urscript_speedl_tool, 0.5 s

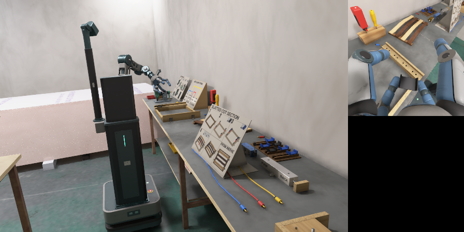R -112 326 2242, 60 61 -51, -80 45 -40, 93, tips 0 -62 157, 93 0 158, 0 50 158, -33 0 159. Base. Camera 597, -2 25 97, 100 7 0

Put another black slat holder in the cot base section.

speedl(in_tool([0.033, 0.060, 0.132, -0.40, 0.27, 0.36]), a=5)
rq_move(130)
set_thumb([0.000, 0.000, 0.000])
set_index([0.000, 0.000, 0.000])
set_middle([0.000, 0.000, 0.000])
set_ring([0.000, 0.000, 0.000])
set_base([0.000, 0.000, 0.000])
